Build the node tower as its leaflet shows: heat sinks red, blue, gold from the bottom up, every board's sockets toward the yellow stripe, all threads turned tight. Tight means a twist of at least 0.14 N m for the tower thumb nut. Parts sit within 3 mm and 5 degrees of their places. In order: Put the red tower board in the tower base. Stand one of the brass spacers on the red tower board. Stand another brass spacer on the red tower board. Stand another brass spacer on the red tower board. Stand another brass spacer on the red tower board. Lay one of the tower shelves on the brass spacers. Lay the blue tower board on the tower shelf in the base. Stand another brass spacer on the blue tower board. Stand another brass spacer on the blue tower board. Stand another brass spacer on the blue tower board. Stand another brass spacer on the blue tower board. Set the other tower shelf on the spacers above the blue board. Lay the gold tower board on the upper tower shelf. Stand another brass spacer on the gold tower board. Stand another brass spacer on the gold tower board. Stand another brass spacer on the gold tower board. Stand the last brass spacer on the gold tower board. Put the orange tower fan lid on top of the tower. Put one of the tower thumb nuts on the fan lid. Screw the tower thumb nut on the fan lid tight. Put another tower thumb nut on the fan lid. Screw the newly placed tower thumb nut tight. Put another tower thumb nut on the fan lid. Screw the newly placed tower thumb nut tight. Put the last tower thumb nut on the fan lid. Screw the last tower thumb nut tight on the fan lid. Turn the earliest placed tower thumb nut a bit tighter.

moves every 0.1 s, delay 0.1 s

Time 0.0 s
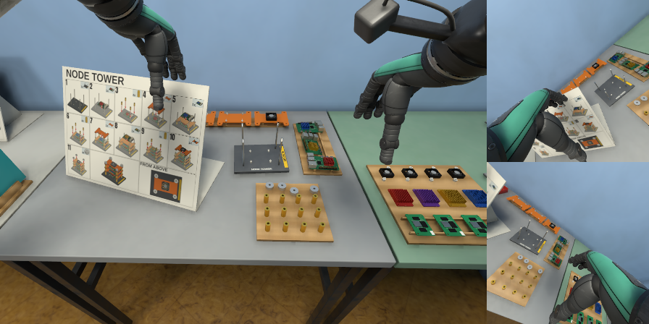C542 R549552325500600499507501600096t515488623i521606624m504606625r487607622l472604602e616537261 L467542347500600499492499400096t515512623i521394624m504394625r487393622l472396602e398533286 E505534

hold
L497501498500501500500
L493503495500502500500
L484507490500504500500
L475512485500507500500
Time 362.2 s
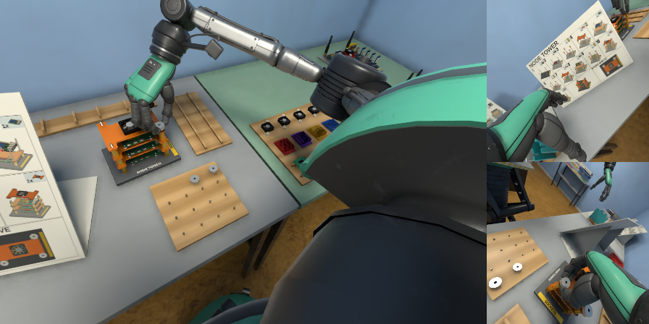C551 R461590346500600498432498427014t515532623i524561625m506562625r490541563l479539556e549552338 L376566221501600500530500404096t515512623i521394624m504394625r487393622l472396602e428510128 E454546

R501500500501553501500r500500497l500500498
R501500500501551501500r499500497l500500498
R500500500500549501500
R500500500500548501500r500501497l500501498
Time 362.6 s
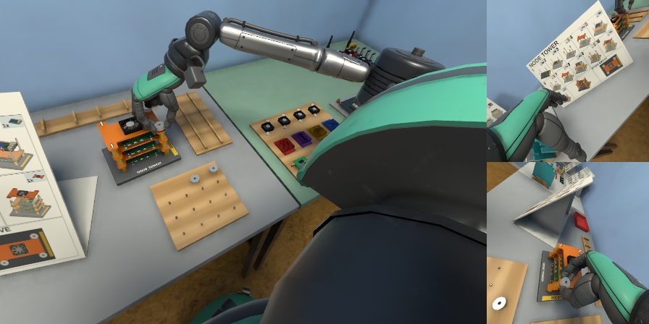C551 R461590345499600500400499494014t515533623i524561625m507562625r490540559l479539553e567546334 L376566221501600500530500404096t515512623i521394624m504394625r487393622l472396602e428510128 E454546

R500500500500549501500
R499500500500550500500
R499500500500552500500
R499500500501554500500t502507498r499501499l500501499
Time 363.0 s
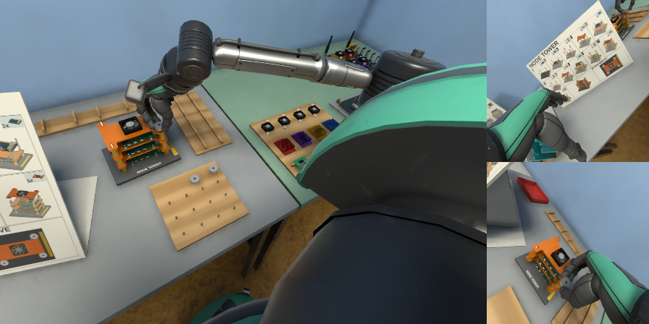C551 R461590345499600500421500561014t515532623i524561625m507562625r490541557l479540552e568547334 L376566221500600500530500404096t515512623i521394624m504394625r487393622l472396602e428510128 E454546

R499499500501552500500
R499499500501547500500
R499500499500536500500
R500499499500518499500
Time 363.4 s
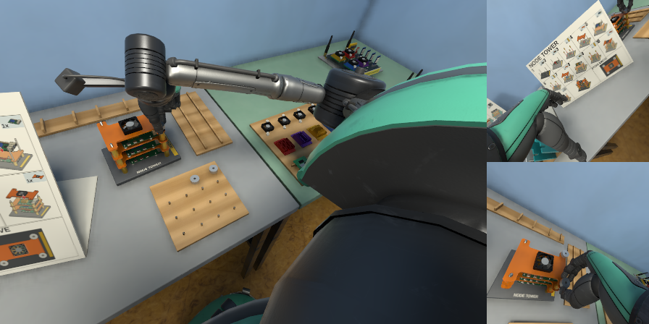C551 R461590345499600502481498598014t515532623i524560625m507562624r490542556l478541551e551557336 L376566221500600500530500404096t515512623i521394624m504394625r487393622l472396602e428510128 E454546

R500499499500505499500
Rt502507499r500501500l500501500
hold
R500499500500492500500t501504499i499498499m500498499
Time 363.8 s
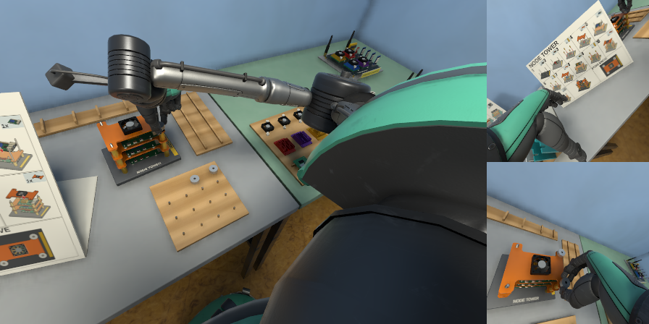C551 R461590345500600502490498600014t515532624i524560625m507562625r490542556l478542551e546559335 L376566221500600500530500405096t515512623i521394624m504394625r487393622l472396602e428510128 E454546

R500498500500477500500t500500499i500499500m500499500r500499500l500499500
R501497500500462500500t500499500i500501500m500501500
R501497500500452500500t500499500i500502500m500502500
R502497500500447500500t499499500i500503500m500503500
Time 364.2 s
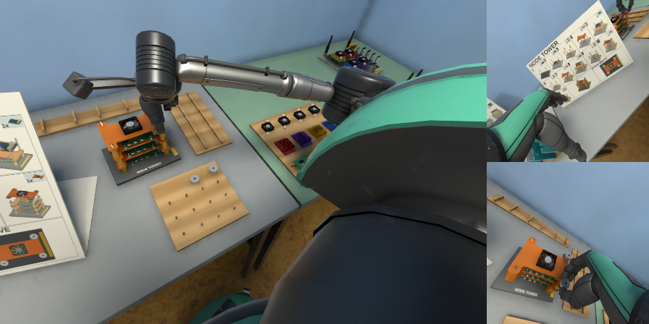C551 R461589345500600501452499588017t515530624i524562625m507563625r490542556l478541551e555555335 L376566221501600500530500405096t515512623i521394624m504394625r487393622l472396602e428510128 E454546

R502497501499445500500t499498500i500503500m500503500
R501497501499446500500
R500498501499450501500t500499500i500503500m500502500r500500501l501500501
R500499502499452501500t500498500i500503500r500498503l501498503e498496502
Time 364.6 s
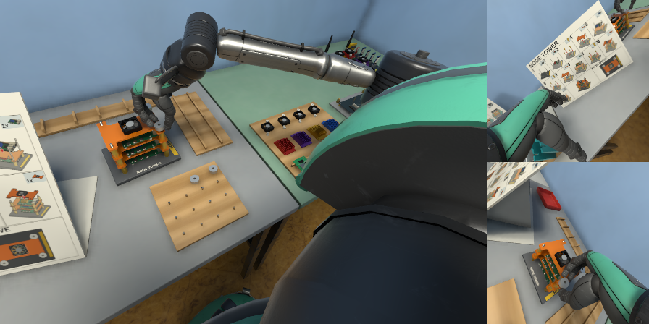C551 R461588345500600500404500529022t514528624i524565625m507566625r490542556l478541551e569547333 L376566221500600500530500405096t515512623i521394624m504394625r487393622l472396602e428510128 E454546

R500499502499450501500r500499506l501499505
R500500501499448501500m500501500r500499504
R500501501499447500500r500500503l500500502
R499501501499446500500t501499500r500500502l500500502
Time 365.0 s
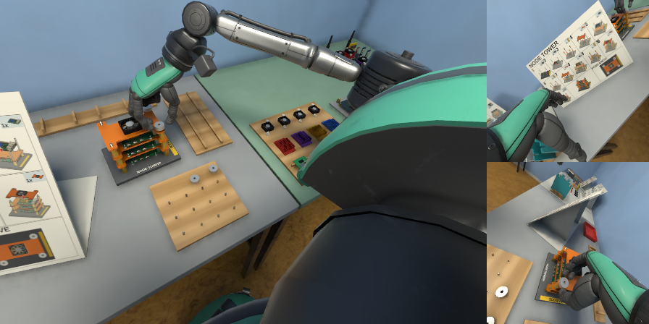C551 R462588346499600499410498457026t514527624i524568625m507568625r490540561l478540556e564548335 L376566221500600500530500404096t515512623i521394624m504394625r487393622l472396602e428510128 E454546

R499501500499446500500r500500502
R499502499500446500500r500500502
R499503499500451500500r500500502l501500502
R499502500500459499500r500500502e459492502
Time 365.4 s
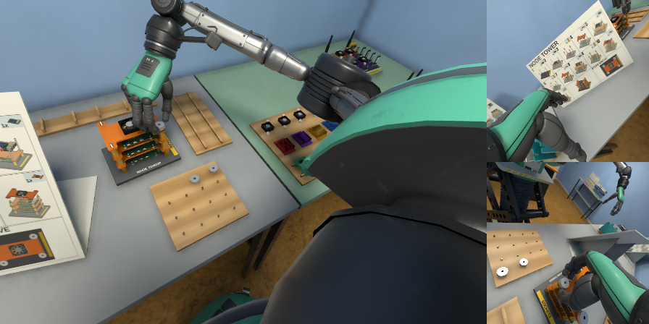C551 R461589346498600497466497406027t515526624i524568625m507568625r490540564l478540557e544553338 L376566221500600500530500404096t515512623i521394624m504394625r487393622l472396602e428510128 E454546

R500501500500475499500r500500502
R501500500501491499500l500500501
R501500500
hold
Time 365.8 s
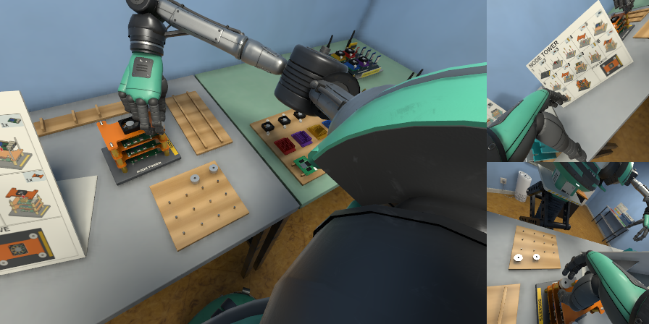C551 R461589346500600497496497400027t515526624i524568625m507568625r490540566l479539559e533551338 L376566221501600500530500404096t515512623i521394624m504394625r487393622l472396602e428510128 E454546

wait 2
Rt500503500i500496500m500496500
R500500500
Rt500503500i500495500m500496500
R500500500500503500500t500503500m500497500
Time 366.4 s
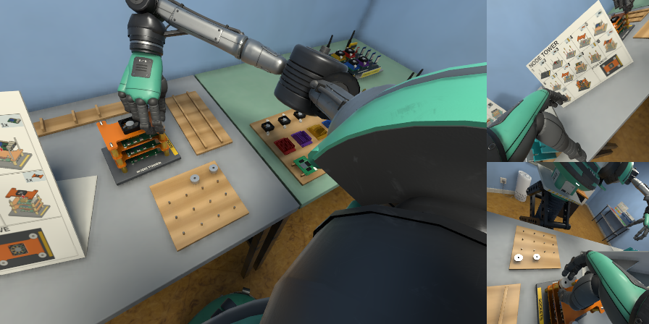C551 R461589346500600498496498400022t515528624i524565625m507565625r490540566l479539559e533550338 L376566221500600500530500404096t515512623i521394624m504394625r487393622l472396602e428510128 E454546

R501500500500517500500i500498500
R501500500500532500500t500500501i499500500m500501500
R502500501500544500500t500502499i499498499m500499499r500500499e546499499
R502500500500551500500t501507498i499496499m500497499r500500497l500500498
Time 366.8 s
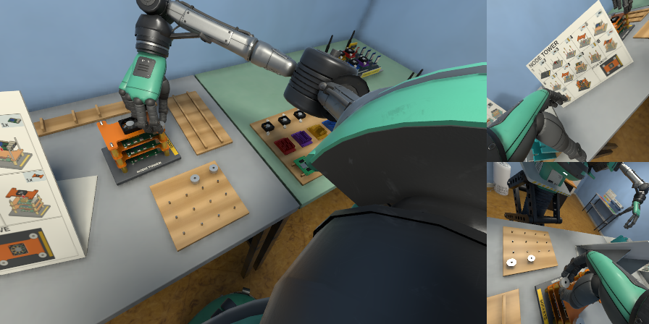C551 R461589346500600498472498404018t515530624i524563625m507563625r490540566l479539560e539552338 L376566221501600500530500404096t515512623i521394624m504394625r487393622l472396602e428510128 E454546

R501500500501554500500t501511497i499493498m499494498l501500497
R501500500501554501500r500500497
R501500500501553501500t501508498r500500497l501501497
R500500500500551501500r500500497
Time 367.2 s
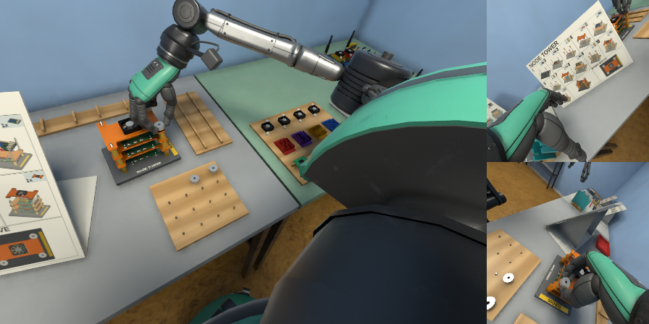C551 R461589346500600499413499450014t515533623i524561625m506562625r490540563l479539557e560549336 L376566221501600500530500404096t515512623i521394624m504394625r487393622l472396602e428510128 E454546

R500500500500549501500r500500497l500500498
R500500500501548501500r500500497l500500498
R500500500500549501500
R499500500500550501500r500501498l500501498
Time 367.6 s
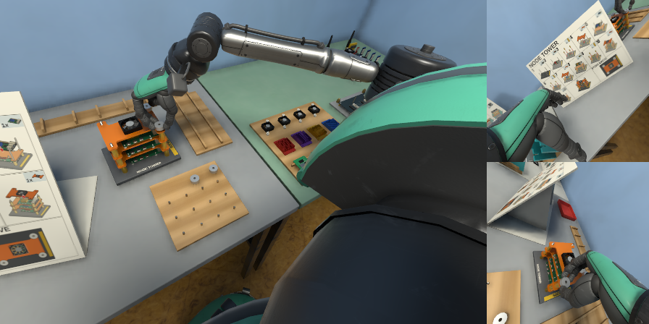C551 R461590345499600500402499520014t515533623i524561625m506561624r490540559l479540554e570544334 L376566221500600500530500404096t515512623i521394624m504394625r487393622l472396602e428510128 E454546

R499500500500552500500
R499500500500554500500
R499500500501552500500r500501499l500501499
R499500500501547500500
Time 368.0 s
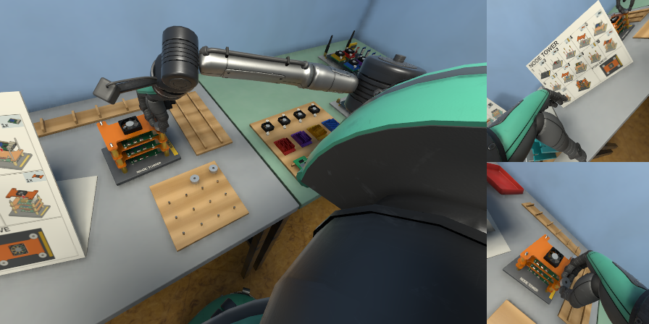C551 R461590345499600500443499582014t515533623i523561625m506561624r490541558l478541552e561551335 L376566221500600500530500404096t515512623i521394624m504394625r487393622l472396602e428510128 E454546

R499500500500536499500e461514502
R499499500500518499500t501508498m501496499r499501499l500500499
R500499500500505499500
Rt502507498i499496499m500497499r499501499
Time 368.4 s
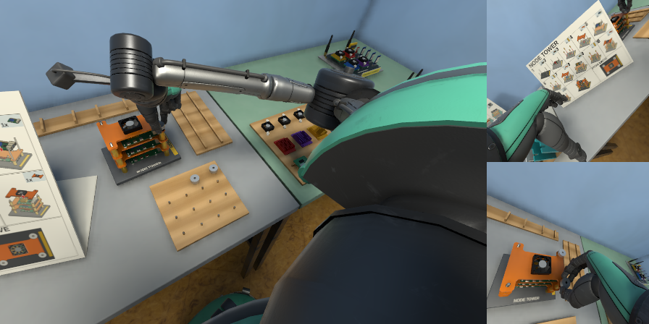C551 R461589345500600502490498599014t514532623i523561625m506561625r490542557l478542551e547557336 L376566221501600500530500404096t515512623i521394624m504394625r487393622l472396602e428510128 E454546

Rt502505499i500497499m500498499
R500499500500492500500t501503500i500498500m500499500
R500499500500477500500t500501500i500499500m501500500
R501498500500462500500t500499500i500501500m500501500
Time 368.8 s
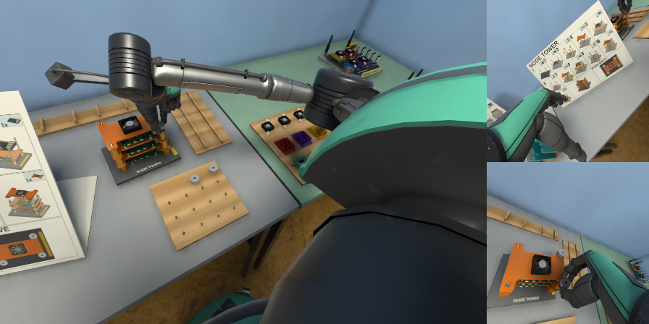C551 R461589345500600502486498599015t515532624i524561625m506562625r489542556l478542551e548557336 L376566221500600500530500404096t515512623i521394624m504394625r487393622l472396602e428510128 E454546

R501497500500452500500i500502500m500501500
R502497501500448500500t499498500i500503500m500502500
R502497501499447500500i500503500m500503500
R501497501499448500500t499498500i500503500m500503500
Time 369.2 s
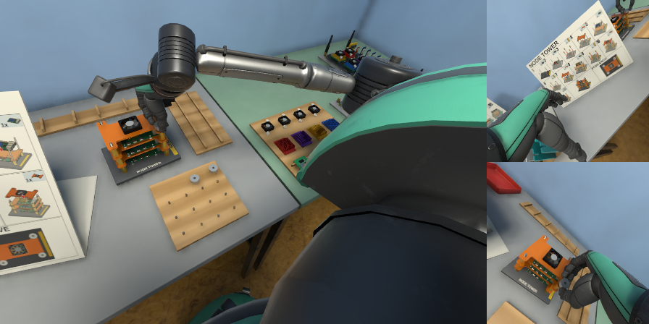C551 R461588345500600501429499570019t515530624i524563625m506564625r489542556l478542551e564549335 L376566221500600500530500404096t515512623i521394624m504394625r487393622l472396602e428510128 E454546

R500498501499450501500m500503500r500499501l500500501
R500499501499452501500t500498500i500502500r500499504l501499504
R500499501499451501500t501498500i500502500l500499503e486503505
R500499501499449501500m500501500r500499506l501498505
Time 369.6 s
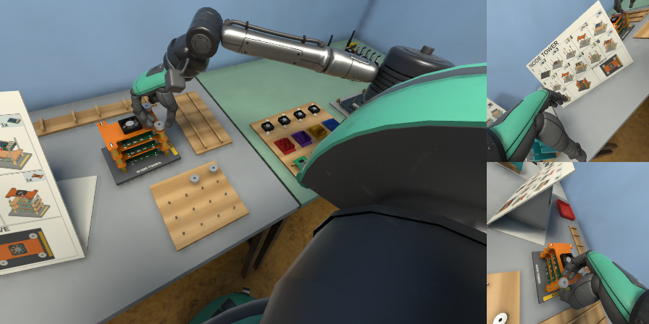C551 R462588345499600500400499505024t514528624i524566625m507567625r490541557l478541552e569545334 L376566221500600500530500404096t515512623i521394624m504394625r487393622l472396602e428510128 E454546

R500500501499447500500l500500503
R499502501499446500500t500499500r500500504l500500503
R499502500500446500500r500500502l500500502
R499503500500446500500r500500502
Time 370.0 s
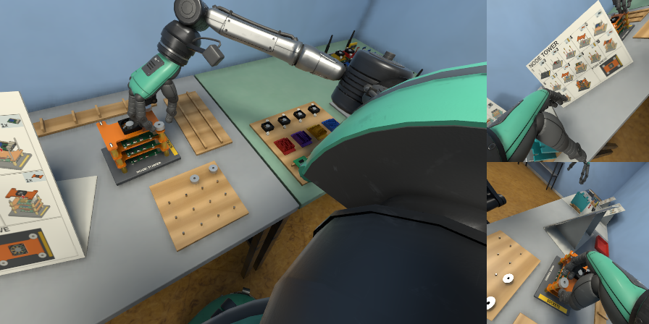C551 R461588346499600498425498434027t515526624i524568625m507568625r490540563l478540557e555550337 L376566221500600500530500404096t515512623i521394624m504394625r487393622l472396602e428510128 E454546

R499502500500450500500r500500502
R499502499500457499500l501500501e457495501
R500501499500473499500
hold
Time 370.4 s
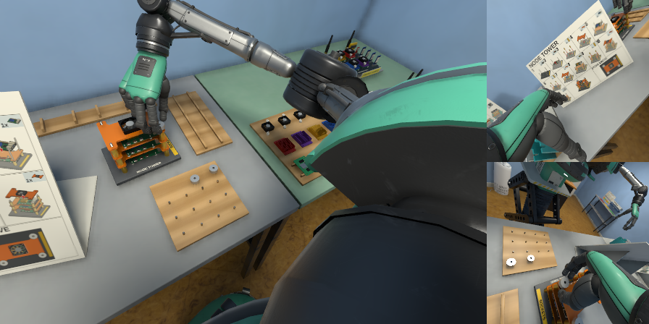C551 R461589346499600497487497401027t515526624i524568625m507568625r490541566l478540558e535551338 L376566221500600500530500404096t515512623i521394624m504394625r487393622l472396602e428510128 E454546

Rl500499501
R501500501
Rt500502500i500498500m500498500
Rt500504500i500495500m500495500
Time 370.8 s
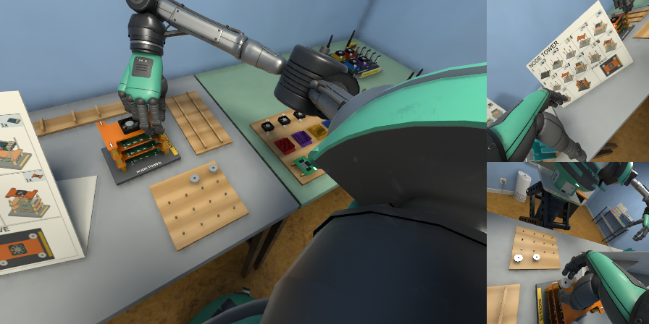C551 R461589346500600497496497400027t515526624i524568625m507568625r490541566l478539559e532551338 L376566221500600500530500404096t515512623i521394624m504394625r487393622l472396602e428510128 E454546

R500500500t500504500m500495500
Rt500504500i500496500m500495500
R501500500501502500500t500501500i500499500m500499500
R501500500501515500500t500504499i499497499m500498499r500500499l501500499
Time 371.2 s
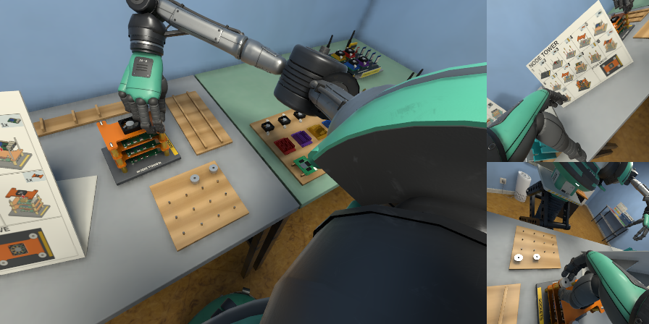C551 R461589346500600497496497400018t515530624i524563626m507563625r490541566l478539560e532551338 L376566221500600500530500404096t515512623i521394624m504394625r487393622l472396602e428510128 E454546

R501500500500531500500t501508498i499495499m500496498r500500497l501500497
R502500500500544500500t501509497i499495498
R502500500500551500500t502510497i499494498m499495498r500500497l501500497
R501500500500554500500r500500497l501501497e554492494
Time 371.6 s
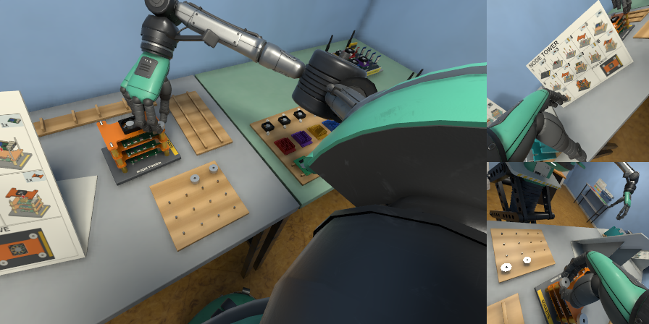C551 R461589346500600498457498410015t514532624i524562625m507562625r490540564l479539557e544552338 L376566221501600500530500404096t515512623i521394624m504394625r487393622l472396602e428510128 E454546

R501500500500554501500m499494498
R501500500501553501500r500500497l500500498
R501500500501551501500l500500498
R500500499500549501500m500496498r500501497l500500498
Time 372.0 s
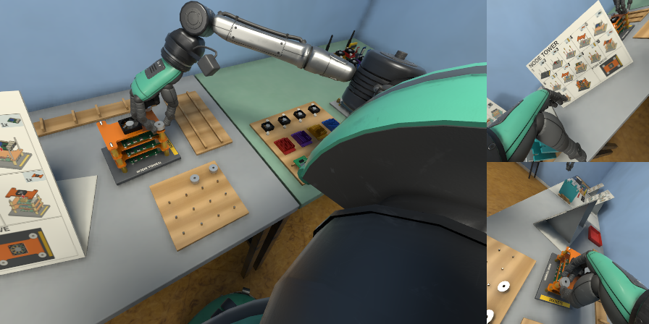C551 R461589346499600499406499466014t515533623i524562625m506561625r490540561l479540554e564548335 L376566221501600500530500404096t515512623i521394624m504394625r487393622l472396602e428510128 E454546

R500500499500548501500
R500500499500548500500r500501498l500501498
R500500499500550500500
R499500500501552500500
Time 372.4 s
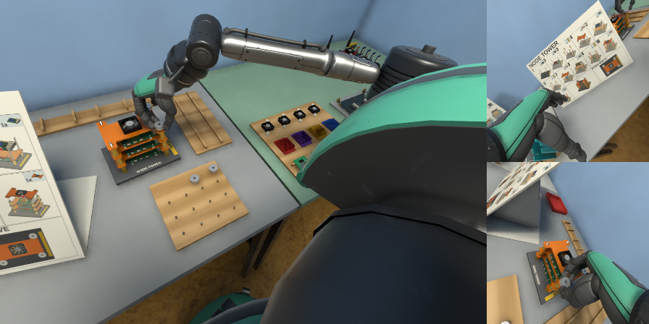C551 R462589345499600500407499536014t515533623i524562625m506561624r490541558l479540552e570545333 L376566221500600500530500404096t515512623i521394624m504394625r487393622l472396602e428510128 E454546

R499500500501554500500m500496499r500501499l500501499
R499500500500553500500
R499500500500548500500
R499500500500537499500
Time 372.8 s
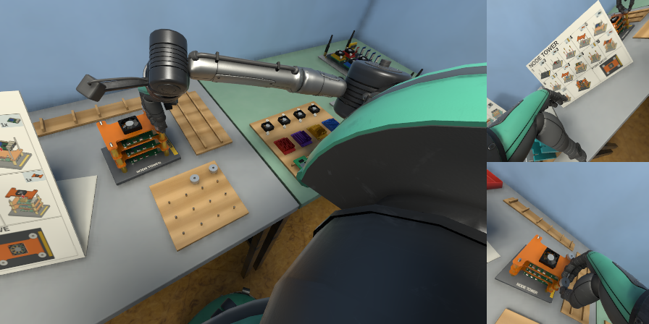C551 R461589345499600501457499590014t515532623i524562625m506561625r490542556l478541551e557554336 L376566221500600500530500404096t515512623i521394624m504394625r487393622l472396602e428510128 E454546

R499500499501520499500
hold
hold
hold
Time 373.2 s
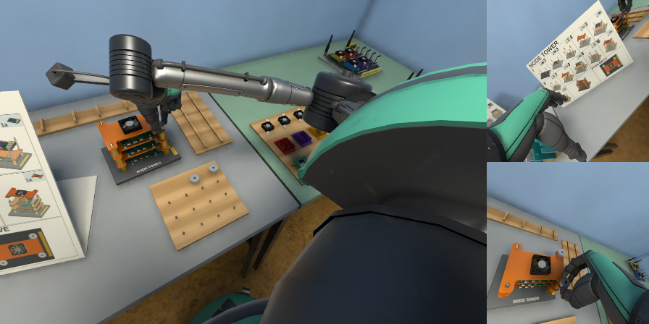C551 R461589345499600502490498599014t514532623i524561625m506561625r490542556l478542551e547558336 L376566221500600500530500404096t515512623i521394624m504394625r487393622l472396602e428510128 E454546

R500499500499483499500t502506499i499497499m500498499
R500498501499466499500t500501500i500499500m500499500
R501497501500454500500t500499500i500501500m500501500e546476498
R502496500500449500500t499499500i500502500m500502500
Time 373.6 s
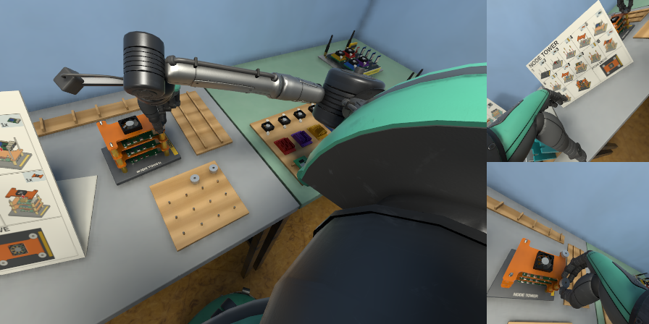C551 R461589345500600501467499594015t515531624i523562625m506561625r490542556l478542551e553556336 L376566221501600500530500405096t515512623i521394624m504394625r487393622l472396602e428510128 E454546

R502496500499447500500t499499500i500503500m500503500
R501497501499448500500t499498500i500503500m500503500
R500498501499450501500m500503500
R500499501499451501500t500498500i500502500m500504500r500499502l500499501
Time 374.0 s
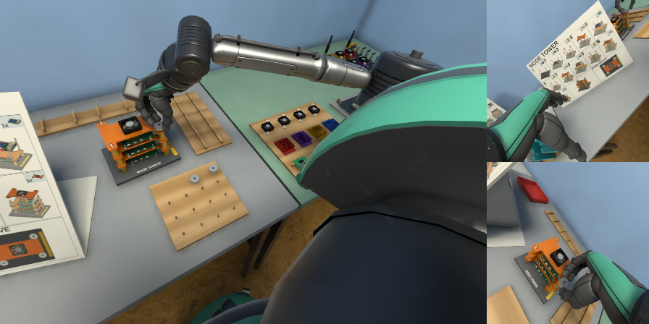C551 R461588345500600501411500546020t514529624i524565625m506564625r490542556l478542551e568546334 L376566221500600500530500405096t515512623i521394624m504394625r487393622l472396602e428510128 E454546

R501499502499451501500t501498500i500502500r500500504l500499503
R500500501499450501500t501498500r500499503l501498506
R500500501499448500500r500499506
R499501501499446500500l500500502
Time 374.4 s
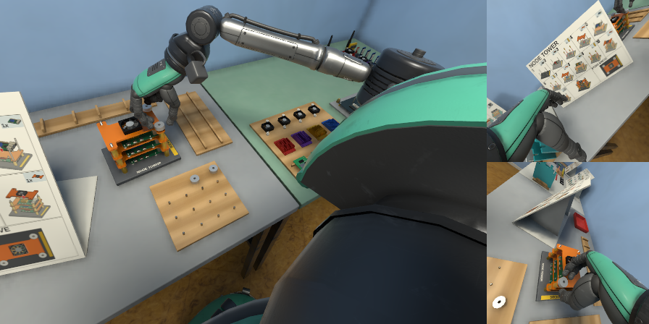C551 R462588346499600499403499476026t515527624i524567625m506568625r490542560l478540554e566547335 L376566221500600500530500404096t515512623i521394624m504394625r487393622l472396602e428510128 E454546

R499502500499446500500r500499504l500500502e451510509
R499503499500445500500l501499502
R499502500500448500500r500500502l501499503
R499502500500454499500
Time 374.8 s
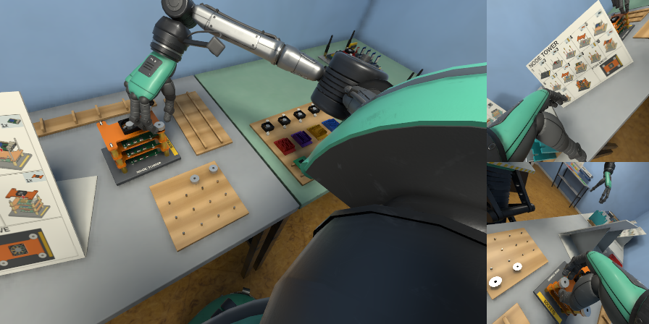C551 R461588346498600498449497414026t515526624i524567625m506568625r490540565l479539557e547552338 L376566221500600500530500404096t515512623i521394624m504394625r487393622l472396602e428510128 E454546

R500501500500467499500i500501500e467492501
R501500500501484499500
R501500500501495499500
hold
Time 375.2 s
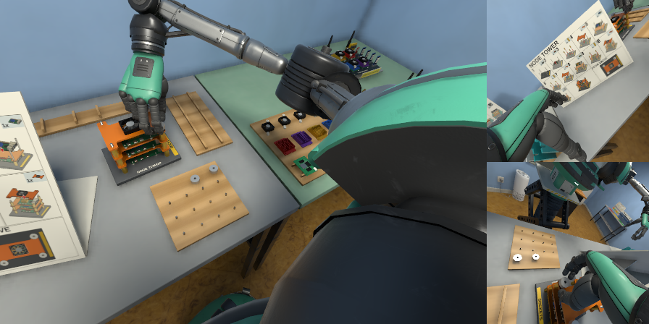C551 R461589346499600497495497400027t515526624i524568625m506568625r490540566l479539559e533550338 L376566221500600500530500405096t515512623i521394624m504394625r487393622l472396602e428510128 E454546

hold
Rt500504500i500496500m501496500
R500500500500501500500
Ri500496500m500496500
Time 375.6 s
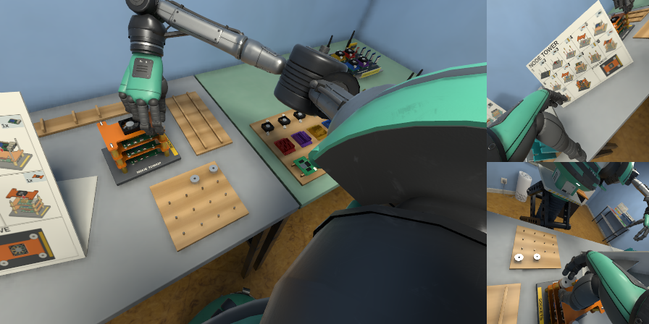C551 R461589346500600497496497400023t515528624i524566625m506566625r490540566l479539559e532550338 L376566221500600500530500404096t515512623i521394624m504394625r487393622l472396602e428510128 E454546

R501499500500504500500t500503500i500496500m500497500
R501499500501517500500i500499500m500499500
R501500500501532500500t501507498i500498499m500497498r500500497l500501498
R502501500500544500500t501509497i499497499m500495498l501500497
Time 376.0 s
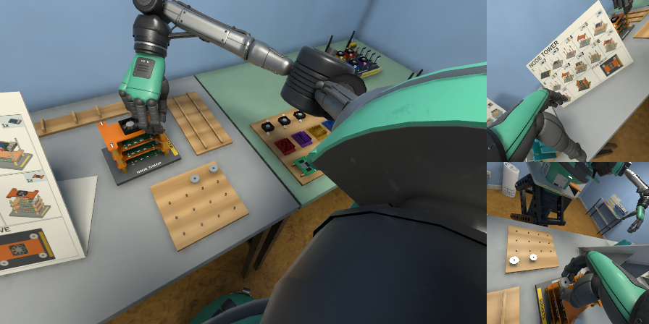C551 R461589346500600498479498402017t515531624i524563625m507564625r490540566l479539559e536551338 L376566221501600500530500404096t515512623i521394624m504394625r487393622l472396602e428510128 E454546

R502500500500551500500i499496499r500500497l501500497e553497496
R501500500500554500500i499495499r500500497l501500498
R501500499500554501500r500500497l500500498
R501500499500552501500r500500497l500500498
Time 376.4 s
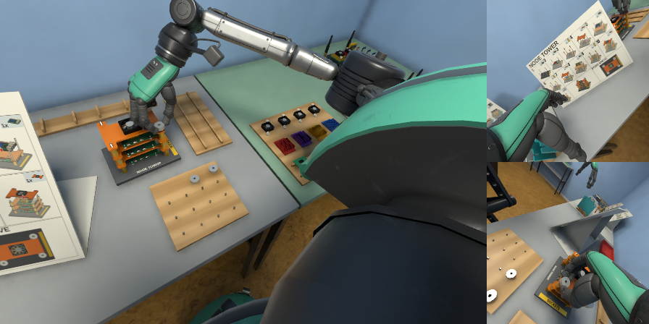C551 R461589346500600499418499442014t515533623i524563625m507562625r491540562l480539556e555550337 L376566221501600500530500404096t515512623i521394624m504394625r487393622l472396602e428510128 E454546

R500500500500550501500r500500497l500500498
R500500500501549501500l500501498
R500500499501548500500r499501497l500501498
R500500499500549500500
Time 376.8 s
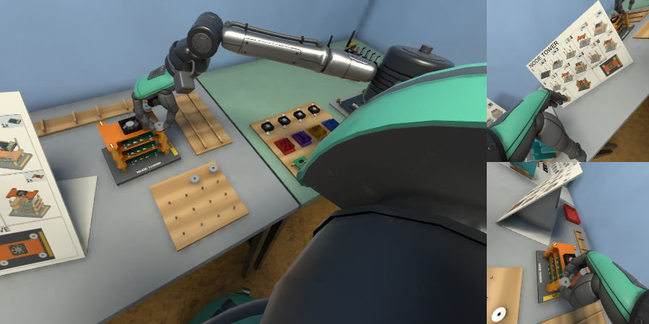C551 R461590345499600500400499503014t515533623i524562625m507562625r491540559l479539553e569545334 L376566221500600500530500404096t515512623i521394624m504394625r487393622l472396602e428510128 E454546

R499500500500551501500
R499500500500552501500r500501499l500501499
R499500500500554500500
R499500500500552499500
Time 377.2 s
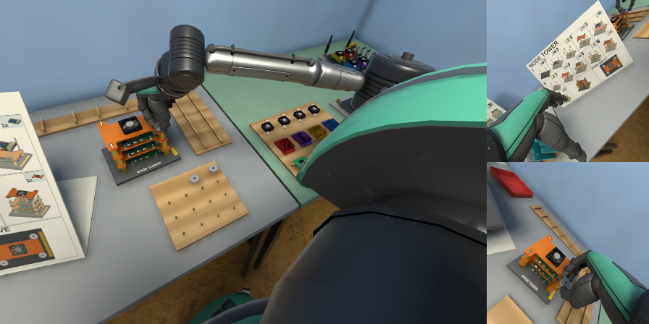C551 R461590345498600500435499576014t515533623i524562625m507562625r490541557l478541552e565548335 L376566221500600500530500404096t515512623i521394624m504394625r487393622l472396602e428510128 E454546

R499500500501547499500t502508498r500502499l500501499
R499500500501536499500e462513502
R500499500500519499500
hold
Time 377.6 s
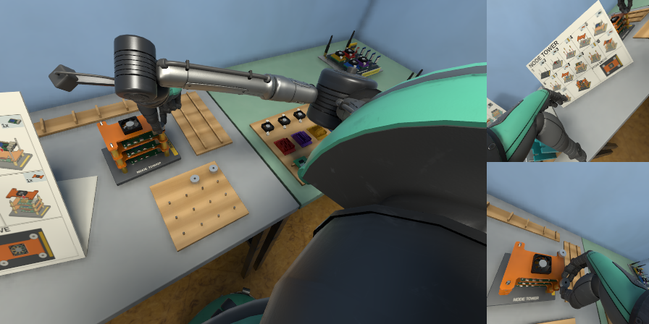C551 R461590345499600502489498599014t514532623i524561625m507562624r490543556l478542551e548557336 L376566221500600500530500405096t515512623i521394624m504394625r487393622l472396602e428510128 E454546

R500500500
hold
R500499500500492500500t501505499i500498499m500498499
R500498500500476500500t500501500i500499500m500499500
